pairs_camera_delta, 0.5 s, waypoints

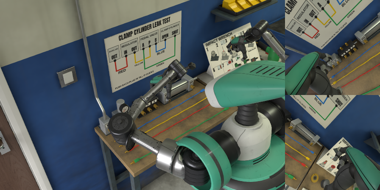R 483 -198 1522, 14 74 66, -58 -47 66, 40, tips 16 8 120, 16 82 115, 6 44 75, -10 40 66, -21 39 59. L 88 1 1376, -2 82 58, 58 48 -66, 44, tips 15 -6 122, 15 -85 120, 6 -44 74, -10 -40 66, -21 -39 60. Base. Camera 1139, -6 -78 -62

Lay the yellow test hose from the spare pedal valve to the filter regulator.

R: position x=-31 y=+67 z=+98 rotation rx=+5.9 ry=+4.3 rz=-5.9 grip=-28 thumb thumb_x=+2 thumb_y=+21 thumb_z=-14 index index_x=+2 index_y=-16 index_z=-8 middle middle_x=+0 middle_y=+0 middle_z=+0 ring ring_x=+0 ring_y=+0 ring_z=+0 little little_x=+0 little_y=+0 little_z=+0 | L: position x=-76 y=+86 z=+48 rotation rx=-5.1 ry=-4.7 rz=+6.3 grip=-31 thumb thumb_x=+2 thumb_y=-20 thumb_z=-16 index index_x=+3 index_y=+22 index_z=-13 middle middle_x=+0 middle_y=+0 middle_z=+0 ring ring_x=+0 ring_y=+0 ring_z=+0 little little_x=+0 little_y=+0 little_z=+0 | base forward=+0 left=+0 turn_left=+0.0
